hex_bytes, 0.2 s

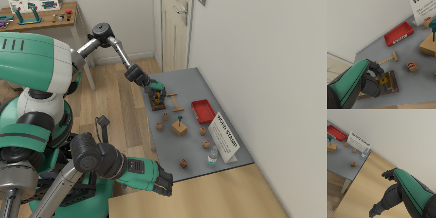R -54 539 242, 0 100 0, 100 0 10, 96, tips 15 -12 123, 21 106 124, 4 106 125, -13 107 122, -28 104 102. L -40 720 757, -3 100 0, -89 -2 -46, 19, tips 16 -30 124, 24 -64 125, 7 -64 125, -10 -41 65, -22 -39 58. Camera 765, -1 72 69, 100 1 0

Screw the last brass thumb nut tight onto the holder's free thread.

8008008008008008000008008008008008008008008008008008008008008008008057FD80B8067E9D3EF907F97BB7E97F68247F67F78187F7800800800800800800
